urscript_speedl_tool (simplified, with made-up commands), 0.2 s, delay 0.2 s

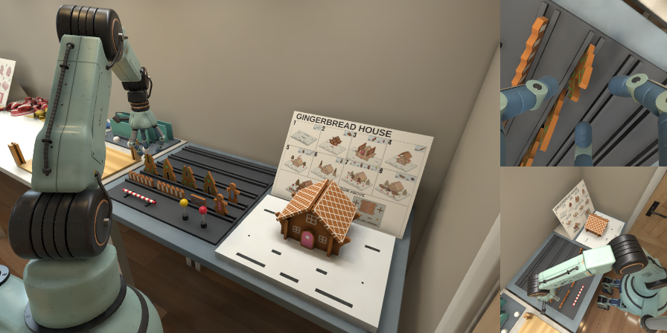R -370 455 944, 0 100 0, 50 0 87, 52, tips 0 -34 146, 30 17 146, -30 17 146. Base. Camera 573, 0 49 87, 100 -1 0

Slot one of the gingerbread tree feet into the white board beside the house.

speedl(in_tool([-0.004, -0.005, 0.101, 0.00, 0.00, 0.00]), a=5)
rq_move(212)
set_thumb([0.000, 0.022, 0.000])
set_index([-0.023, -0.011, 0.001])
set_middle([0.018, -0.013, 0.001])
set_base([0.000, 0.000, 0.00])
